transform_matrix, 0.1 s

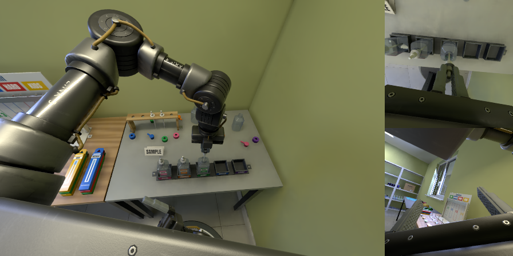R 155 172 264, 14 85 50, 78 -41 47, 110. L 436 6 215, 0 0 -100, 10 -99 0, 12. Base. Head 9 51. Camera 126 12 721, 63 10 -77, 15 -99 0
right matrix: -0.606 0.782 0.143 0.155 -0.327 -0.409 0.852 0.172 0.725 0.469 0.504 0.264; gripper: 0.110
left matrix: 0.995 0.102 0.001 0.436 0.102 -0.995 0.003 0.006 0.001 -0.003 -1.000 0.215; gripper: 0.012
base: 0.000 0.000 0.000
head: 0.154 0.882

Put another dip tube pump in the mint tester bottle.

right matrix: -0.606 0.782 0.143 0.155 -0.327 -0.409 0.852 0.172 0.725 0.469 0.504 0.265
left matrix: 0.995 0.102 0.004 0.436 0.102 -0.995 0.001 0.006 0.004 -0.001 -1.000 0.178; gripper: 0.009
